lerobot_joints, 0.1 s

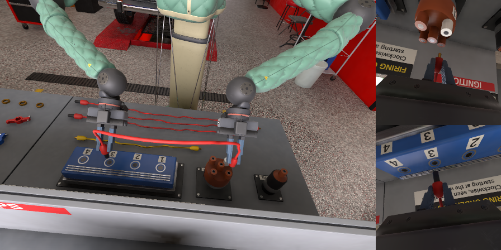R joints 66 25 -89 86 23 -54 69, 945 16 151, 72 16 -67, -23 97 -1, 22. L joints 70 59 -94 102 24 -55 83, 875 411 186, 71 16 -68, -22 98 0, 16. Torso joints 884. Base. Camera 1222 321 642, -68 -13 -72, -28 96 10
{"right_j1.pos": 65.6, "right_j2.pos": 25.2, "right_j3.pos": -89.0, "right_j4.pos": 86.2, "right_j5.pos": 23.1, "right_j6.pos": -53.6, "right_j7.pos": 68.9, "right_grip.pos": 20, "left_j1.pos": 69.6, "left_j2.pos": 58.9, "left_j3.pos": -93.8, "left_j4.pos": 101.9, "left_j5.pos": 24.0, "left_j6.pos": -54.8, "left_j7.pos": 83.0, "left_grip.pos": 15, "t1.pos": 884.4, "forward.pos": 0.0, "left.pos": 0.0, "turn_left.pos": 0.0}

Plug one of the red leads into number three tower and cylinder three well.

{"right_j1.pos": 64.8, "right_j2.pos": 24.6, "right_j3.pos": -89.1, "right_j4.pos": 84.8, "right_j5.pos": 22.0, "right_j6.pos": -52.5, "right_j7.pos": 69.4, "right_grip.pos": 0, "left_j1.pos": 68.6, "left_j2.pos": 58.3, "left_j3.pos": -93.6, "left_j4.pos": 100.6, "left_j5.pos": 22.6, "left_j6.pos": -54.0, "left_j7.pos": 83.9, "left_grip.pos": 0, "t1.pos": 885.0, "forward.pos": -0.1, "left.pos": 0.1, "turn_left.pos": 0.0}
